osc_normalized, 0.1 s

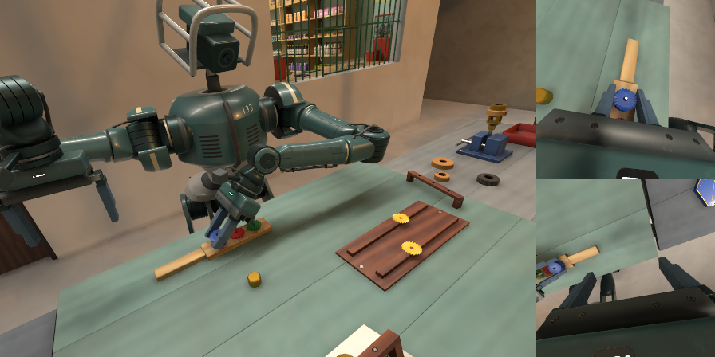R 358 -360 166, 1 0 -100, 0 -100 0, 110. L 355 -138 34, 10 -70 -71, -99 -13 -1, 34. Base. Camera 833 -189 415, -82 33 -47, 42 90 -10

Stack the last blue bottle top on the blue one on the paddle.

[0.000, 0.000, 0.000, 0.000, 0.000, 0.000, -1.00, 0.001, 0.000, -0.002, 0.000, 0.000, 0.000, 0.10, 0.000, 0.000, 0.000]
